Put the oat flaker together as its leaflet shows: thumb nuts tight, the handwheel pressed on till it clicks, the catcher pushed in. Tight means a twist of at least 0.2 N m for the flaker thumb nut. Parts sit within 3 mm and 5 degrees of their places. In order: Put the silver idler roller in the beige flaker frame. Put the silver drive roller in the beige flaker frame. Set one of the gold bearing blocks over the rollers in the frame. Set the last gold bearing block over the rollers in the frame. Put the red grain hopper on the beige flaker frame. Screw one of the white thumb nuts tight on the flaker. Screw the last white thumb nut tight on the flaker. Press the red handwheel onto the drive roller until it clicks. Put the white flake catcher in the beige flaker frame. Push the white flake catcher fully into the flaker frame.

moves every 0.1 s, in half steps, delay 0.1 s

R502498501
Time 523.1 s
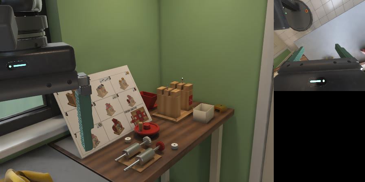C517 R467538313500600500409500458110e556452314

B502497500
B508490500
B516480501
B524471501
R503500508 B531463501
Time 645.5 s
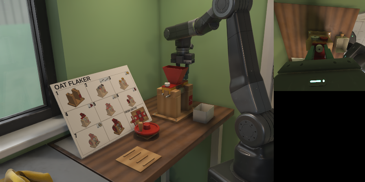C517 R555581558500600500589500454033e582493474

R501498498500460500500
R501498498500490500500
hold
hold
R501500498502500501467
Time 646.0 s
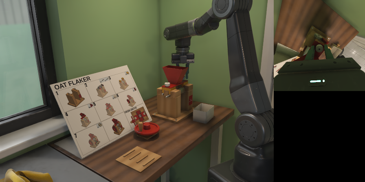C517 R555581558500600500600500492033e582493474

hold
R501498498500500500500
hold
hold
hold
R501498498500526500500
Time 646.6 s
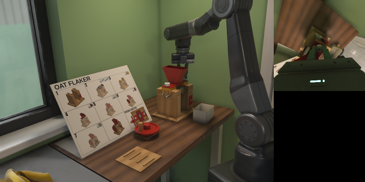C517 R555581558500600500600500492023e582493474

R501498498500570500500
R501498498500600500500
R501498498500610500500
R501498498499612502500
R501498498499612502500
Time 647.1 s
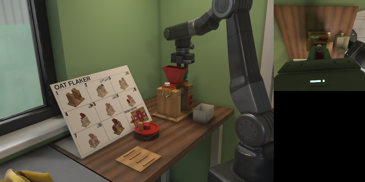C517 R555581558500600500574500433023e582493474

R501498498500612500500
R501498498502610501500
R501498498502610501500
R501500498500612500500
R501500498501612503500
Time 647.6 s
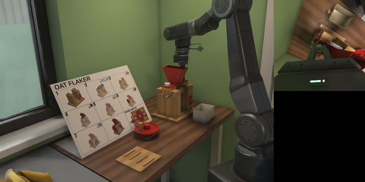C517 R555581558500600500467500405023e582493474

R501500498502612501500
R501500498500612500500
R501500498500610500500
R501500498500610500500
R501500498500612500500
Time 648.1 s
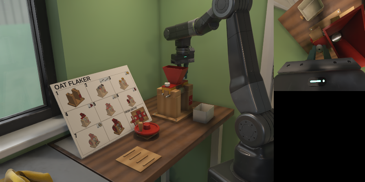C517 R555581558500600500402500482023e582493474

R501500498500612500500
R501500498502612501500
R501500498502612501500
R501500498500610500500
R501500498499610502500
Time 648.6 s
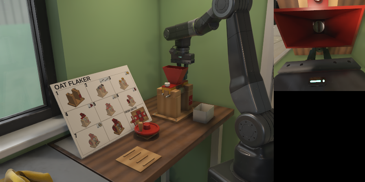C517 R555581558500600500429500570023e582493474

R501500498501612503500
R501500498502612501500
R501500498502612501500
R501500498502612501500
R501500498502612501500
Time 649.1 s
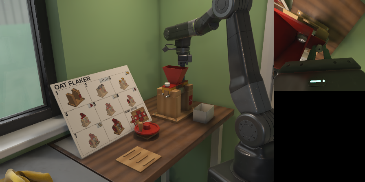C517 R555581558500600500526500597023e582493474

R501500498502586501500
R501500498502540501500
hold
hold
R501500498500500500515
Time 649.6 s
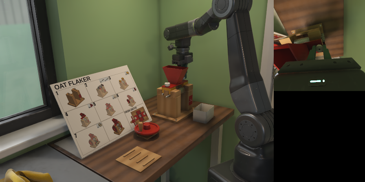C517 R555581558500600500576500565023e582493474

R501500498500500500510
hold
hold
hold
hold
R501498498502492501500
